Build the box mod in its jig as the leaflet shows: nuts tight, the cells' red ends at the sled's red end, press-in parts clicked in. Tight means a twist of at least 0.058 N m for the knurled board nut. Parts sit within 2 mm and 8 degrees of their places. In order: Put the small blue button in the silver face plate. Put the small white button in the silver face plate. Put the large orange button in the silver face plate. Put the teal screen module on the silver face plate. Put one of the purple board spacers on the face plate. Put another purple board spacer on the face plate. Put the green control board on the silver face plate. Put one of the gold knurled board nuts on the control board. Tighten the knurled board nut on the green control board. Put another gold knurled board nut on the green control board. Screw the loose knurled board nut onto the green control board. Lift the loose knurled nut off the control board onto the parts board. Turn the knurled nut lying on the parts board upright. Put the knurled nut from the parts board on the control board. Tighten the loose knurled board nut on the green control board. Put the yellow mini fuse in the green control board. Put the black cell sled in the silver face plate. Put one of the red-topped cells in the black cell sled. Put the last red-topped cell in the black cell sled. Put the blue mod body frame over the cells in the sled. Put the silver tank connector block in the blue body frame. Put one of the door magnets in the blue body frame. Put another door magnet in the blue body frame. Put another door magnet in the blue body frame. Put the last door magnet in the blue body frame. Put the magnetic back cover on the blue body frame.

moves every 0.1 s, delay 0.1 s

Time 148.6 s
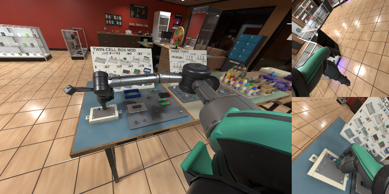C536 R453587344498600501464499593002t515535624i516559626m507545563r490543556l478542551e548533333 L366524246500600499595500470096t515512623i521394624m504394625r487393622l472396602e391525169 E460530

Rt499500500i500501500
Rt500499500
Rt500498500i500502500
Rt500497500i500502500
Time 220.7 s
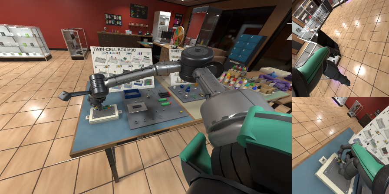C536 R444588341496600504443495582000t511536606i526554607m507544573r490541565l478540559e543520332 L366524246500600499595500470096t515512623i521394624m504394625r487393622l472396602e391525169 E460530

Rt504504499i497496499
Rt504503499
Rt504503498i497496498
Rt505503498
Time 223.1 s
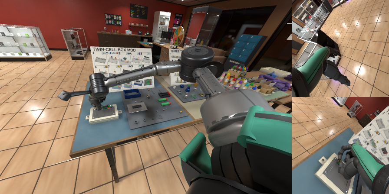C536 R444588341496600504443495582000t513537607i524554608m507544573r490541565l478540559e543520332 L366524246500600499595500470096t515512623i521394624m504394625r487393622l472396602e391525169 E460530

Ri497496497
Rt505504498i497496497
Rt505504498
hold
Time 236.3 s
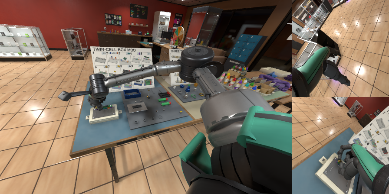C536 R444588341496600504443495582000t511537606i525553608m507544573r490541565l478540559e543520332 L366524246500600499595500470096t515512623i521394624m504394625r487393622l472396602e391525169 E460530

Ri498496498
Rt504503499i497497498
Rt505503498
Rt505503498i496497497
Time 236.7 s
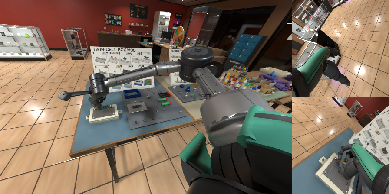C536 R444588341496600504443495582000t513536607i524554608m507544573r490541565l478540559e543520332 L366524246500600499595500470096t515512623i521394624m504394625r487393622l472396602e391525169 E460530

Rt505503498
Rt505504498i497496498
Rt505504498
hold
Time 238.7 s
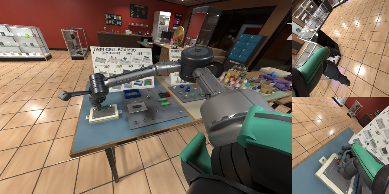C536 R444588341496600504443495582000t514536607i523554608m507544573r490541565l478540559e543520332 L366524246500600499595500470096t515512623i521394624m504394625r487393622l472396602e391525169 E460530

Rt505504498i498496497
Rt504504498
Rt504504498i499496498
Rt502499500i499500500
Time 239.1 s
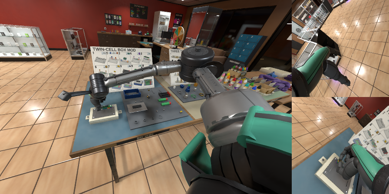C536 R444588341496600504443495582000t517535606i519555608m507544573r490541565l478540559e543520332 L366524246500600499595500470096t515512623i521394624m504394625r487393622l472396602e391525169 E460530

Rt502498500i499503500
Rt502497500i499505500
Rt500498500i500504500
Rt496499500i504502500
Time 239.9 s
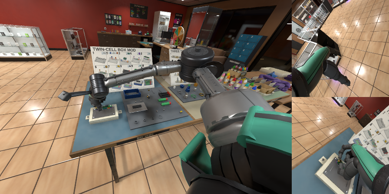C536 R444588341496600504443495582002t510534606i527557608m507544573r490541565l478540559e543520332 L366524246500600499595500470096t515512623i521394624m504394625r487393622l472396602e391525169 E460530

Rt503506499i497493498
Rt504507498i496493498
Rt504504499i497496499
Ri497497498
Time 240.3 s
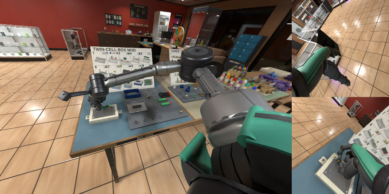C536 R444588341496600504443495582000t512537607i525553607m507544573r490541565l478540559e543520332 L366524246500600499595500470096t515512623i521394624m504394625r487393622l472396602e391525169 E460530

Rt504503498
Rt505503498i497497498
Ri496496498
Rt505503498i496496498
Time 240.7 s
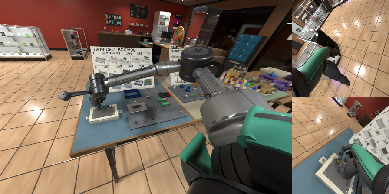C536 R444588341496600504443495582000t514536607i523554608m507544573r490541565l478540559e543520332 L366524246500600499595500470096t515512623i521394624m504394625r487393622l472396602e391525169 E460530

Rt505504498
hold
Ri501496498
Rt502499499i500502499
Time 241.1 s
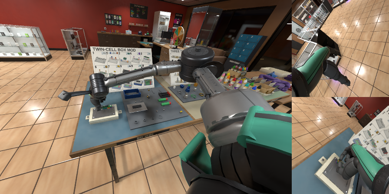C536 R444588341496600504443495582000t518535607i519555608m507544573r490541565l478540559e543520332 L366524246500600499595500470096t515512623i521394624m504394625r487393622l472396602e391525169 E460530

Rt502498499i499505499
Rt501497500
Rt498498500i502503500
Rt494500500i506500500
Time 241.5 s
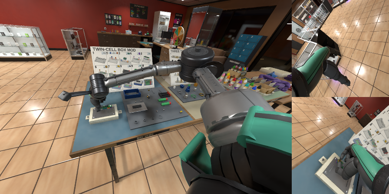C536 R444588341496600504443495582004t519532606i519559607m507544573r490541565l478540559e543520332 L366524246500600499595500470096t515512623i521394624m504394625r487393622l472396602e391525169 E460530

Rt491501500i508498500
Rt492502500i506496500
Rt496503500i502496500
Rt501505499i498494499
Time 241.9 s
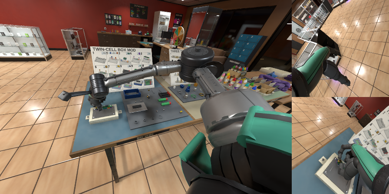C536 R444588341496600504443495582002t510534606i527557607m507544573r490541565l478540559e543520332 L366524246500600499595500470096t515512623i521394624m504394625r487393622l472396602e391525169 E460530

Rt503507498i496493498
Rt505505499
hold
Ri497496498
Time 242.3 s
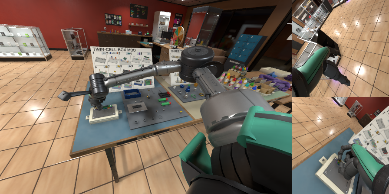C536 R444588341496600504443495582000t512537606i525553608m507544573r490541565l478540559e543520332 L366524246500600499595500470096t515512623i521394624m504394625r487393622l472396602e391525169 E460530

Rt504503498
Rt505503498i497497497
Rt505503498i497496497
Rt505504498
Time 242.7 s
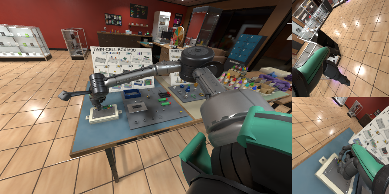C536 R444588341496600504443495582000t515536606i521554608m507544573r490541565l478540559e543520332 L366524246500600499595500470096t515512623i521394624m504394625r487393622l472396602e391525169 E460530

Rt505504498i498496498
hold
Rt502499500i499501500
Rt502498500i499504500
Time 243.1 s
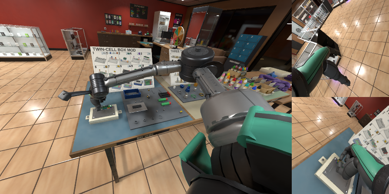C536 R444588341496600504443495582000t518535606i519555608m507544573r490541565l478540559e543520332 L366524246500600499595500470096t515512623i521394624m504394625r487393622l472396602e391525169 E460530

Rt502497500i500505500
Rt500498500
Rt495499500i504501500
Rt491501500i507498500
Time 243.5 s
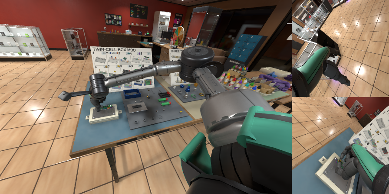C536 R444588341496600504443495582005t519532606i519560608m507544573r490541565l478540559e543520332 L366524246500600499595500470096t515512623i521394624m504394625r487393622l472396602e391525169 E460530

Rt490502500i508497500
Rt495503499i505496499
Rt500504499i500495499
Rt503506499i496493498
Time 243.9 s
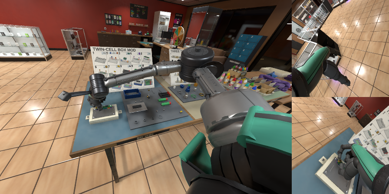C536 R444588341496600504443495582001t510534606i527556607m507544573r490541565l478540559e543520332 L366524246500600499595500470096t515512623i521394624m504394625r487393622l472396602e391525169 E460530

Rt504507499i496494498
Rt503504499
Rt504503499i497496498
hold
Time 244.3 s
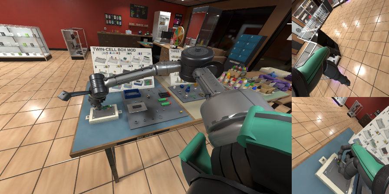C536 R444588341496600504443495582000t512537607i525553608m507544573r490541565l478540559e543520332 L366524246500600499595500470096t515512623i521394624m504394625r487393622l472396602e391525169 E460530

Rt505503498i497497498
Rt505503498i497496498
Rt506503498i497496498
Rt505504498
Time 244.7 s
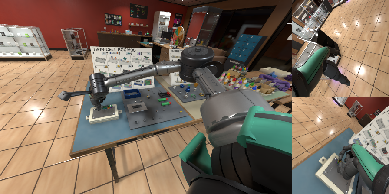C536 R444588341496600504443495582000t516535607i521555608m507544573r490541565l478540559e543520332 L366524246500600499595500470096t515512623i521394624m504394625r487393622l472396602e391525169 E460530

Rt505504498
Rt503505498
Rt502499499i499503499
Rt501497499i499505499
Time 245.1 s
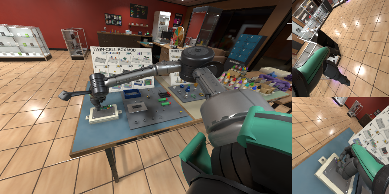C536 R444588341496600504443495582000t519535606i519555608m507544573r490541565l478540559e543520332 L366524246500600499595500470096t515512623i521394624m504394625r487393622l472396602e391525169 E460530

Rt500497500
Rt496498500i502503500
Rt492500500i506500500
Rt490502500i508497500
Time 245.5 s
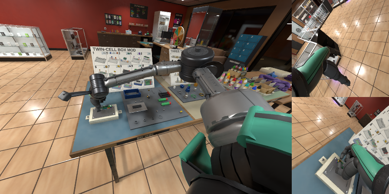C536 R445588341496600504443495582005t517532606i520560607m507544573r490541565l478540559e543520332 L366524246500600499595500470096t515512623i521394624m504394625r487393622l472396602e391525169 E460530

Ri506496500
Rt498503500i502495500
Rt502505499i497494499
Rt504507499i496493498
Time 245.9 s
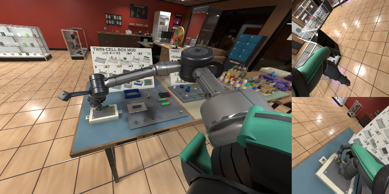C536 R444588341496600504443495582000t511535606i526554607m507544573r490541565l478540559e543520332 L366524246500600499595500470096t515512623i521394624m504394625r487393622l472396602e391525169 E460530

Rt504505499i497495498
hold
Rt504503499i497497498
Rt504503498i496497497
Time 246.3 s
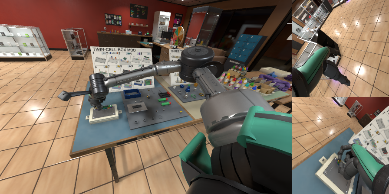C536 R444588341496600504443495582000t512536607i525553608m507544573r490541565l478540559e543520332 L366524246500600499595500470096t515512623i521394624m504394625r487393622l472396602e391525169 E460530

Rt505503498
Rt505504498i497496497
Rt505504498i498496498
Rt505504498
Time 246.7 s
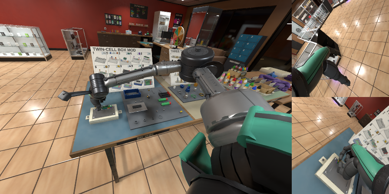C536 R444588341496600504443495582000t516535606i520555608m507544573r490541565l478540559e543520332 L366524246500600499595500470096t515512623i521394624m504394625r487393622l472396602e391525169 E460530

hold
Rt502499500i499501500
Rt502498500i499504500
Rt502497500i499505500
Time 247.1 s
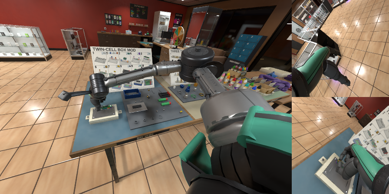C536 R444588341496600504443495582000t519535606i519555608m507544573r490541565l478540559e543520332 L366524246500600499595500470096t515512623i521394624m504394625r487393622l472396602e391525169 E460530

Rt499498500i501504500
Rt494499500i505501500
Rt491501500i508498500
Rt491502500i507497499
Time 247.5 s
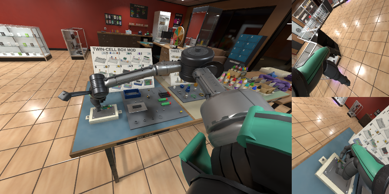C536 R444588341496600504443495582005t516532606i522560608m507544573r490541565l478540559e543520332 L366524246500600499595500470096t515512623i521394624m504394625r487393622l472396602e391525169 E460530

Rt495503500i503496499
Rt500505499i498494498
Rt503506498i496493498
Rt505505499
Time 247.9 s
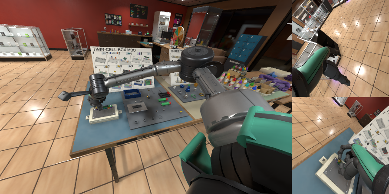C536 R444588341496600504443495582000t511536606i525554607m507544573r490541565l478540559e543520332 L366524246500600499595500470096t515512623i521394624m504394625r487393622l472396602e391525169 E460530

hold
Ri497496498
Rt504503498
Rt505503498i497496498
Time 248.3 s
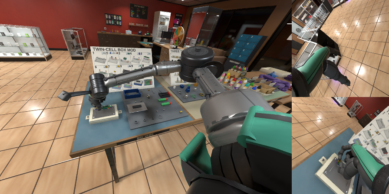C536 R444588341496600504443495582000t513536607i524554608m507544573r490541565l478540559e543520332 L366524246500600499595500470096t515512623i521394624m504394625r487393622l472396602e391525169 E460530

Ri497496498
Rt505504498
Rt505504498
Rt505504498i499496498
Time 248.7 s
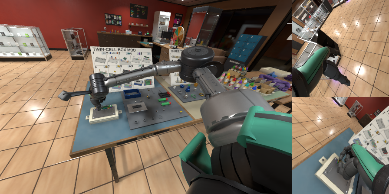C536 R444588341496600504443495582000t516535607i520555608m507544573r490541565l478540559e543520332 L366524246500600499595500470096t515512623i521394624m504394625r487393622l472396602e391525169 E460530

Rt503499500i499500500
Rt503498499i499503499
Rt503497499i499505499
Rt501498500i500504500
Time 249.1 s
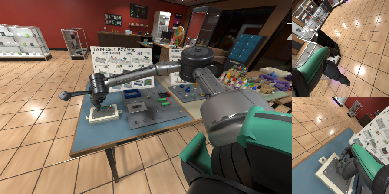C536 R444588341496600504443495582002t519534606i519556607m507544573r490541565l478540559e543520332 L366524246500600499595500470096t515512623i521394624m504394625r487393622l472396602e391525169 E460530

R500499500t496499500i504502500
Rt491501500i507499500
Rt490502500i508497500
Rt494502500i505496500
